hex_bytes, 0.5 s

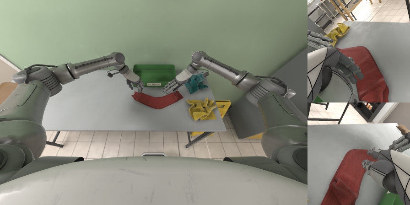R 184 576 482, 1 100 0, -92 1 -39, 40, tips 30 104 102, 29 155 105, 5 165 110, -19 157 106. L -133 578 479, 0 100 0, -92 0 38, 45, tips 14 -20 134, 25 -81 135, 6 -81 135, -11 -81 131. Base. Head 0 57. Camera 1455, 0 84 54, 100 0 0

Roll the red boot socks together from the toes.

8008008008008008009EF8008008008008008008008008008008008007BA77D98A83E7F387A8F1800800800800800800800800800800800800800800800800800
